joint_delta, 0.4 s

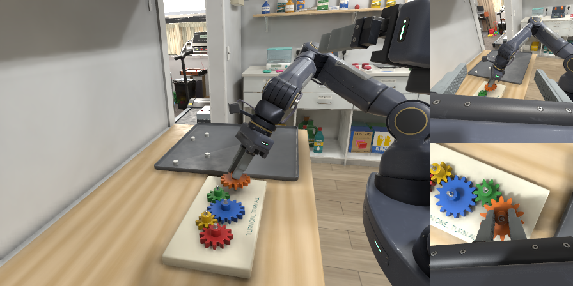R joints 24 54 69 109 89 -60 54, 507 -25 81, 46 24 -85, 46 -89 0, 21. L joints 22 -20 -16 109 58 101 65, 290 242 391, 38 -92 -13, -92 -35 -20, 110. Torso joints 502. Camera 389 637 424, 23 -90 -36, -97 -23 -4

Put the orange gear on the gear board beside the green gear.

R500511484507478511514479
